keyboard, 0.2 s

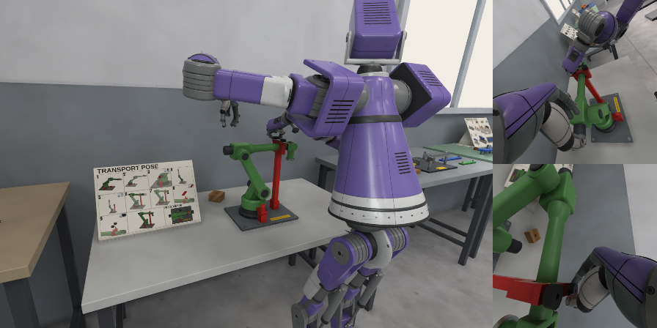R 153 228 1247, 17 70 69, -97 0 24, 12, tips 13 27 125, 15 62 125, 7 45 62, -10 43 56. L -66 141 1041, -2 100 -2, -64 -3 -77, 38, tips 15 -20 124, 24 -73 125, 6 -73 125, -10 -40 66. Base. Camera 614, 1 29 96, 100 -4 0

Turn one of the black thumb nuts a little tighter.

R> d1 q1 x1 thumb -4 -20 5 index -1 16 5 L> x1
